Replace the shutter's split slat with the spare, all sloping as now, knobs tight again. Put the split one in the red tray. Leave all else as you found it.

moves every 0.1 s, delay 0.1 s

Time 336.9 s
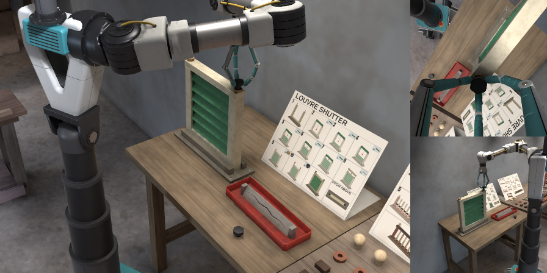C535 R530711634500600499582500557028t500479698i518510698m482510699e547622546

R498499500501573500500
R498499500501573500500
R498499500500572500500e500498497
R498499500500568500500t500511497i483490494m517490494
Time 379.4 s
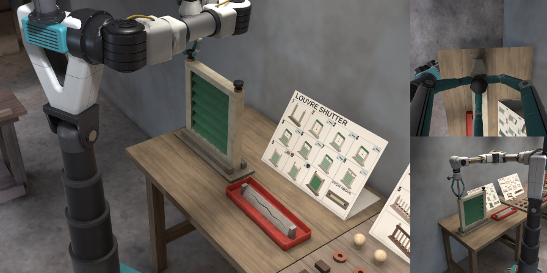C535 R488711693499600500600501494028t500480698i518510698m483510699e520642607

R498499500500550500500t500504499i494497498m506496498
R499498500500524500500t500499500i501500500m499500500
R500498500500487500500t500499500i501500500m499501500
R500498500500457500500t500498500i501501500m499501500
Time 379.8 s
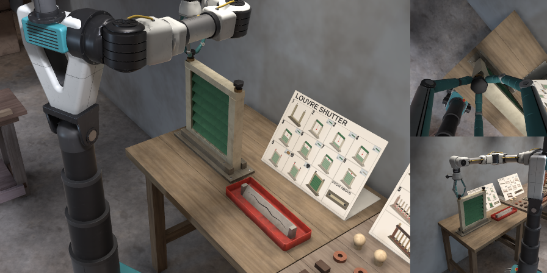C535 R488711694500600500578501438030t500479698i520511698m482511699e519644607

R499498500500438500500t500498500i502501500m499501500
R499498499500430500500t500497500i503502500m498502500
R499498499500428500500i501501500
R498499499500427501500t500498500i501501500m497501500
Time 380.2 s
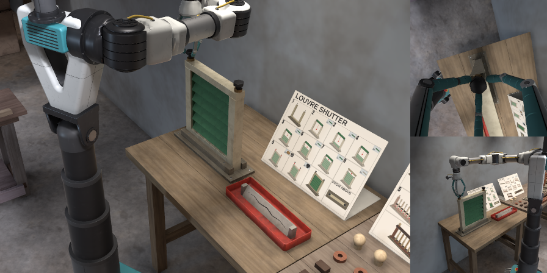C535 R489710694500600500599500489036t500476699i522512699m479512699e519644607

R498499499500427501500t500498500i501501500m498501500
R498499500500427501500t500498501i502501501
R499499500501427500500t500498501m499501500
R499499500501427500500
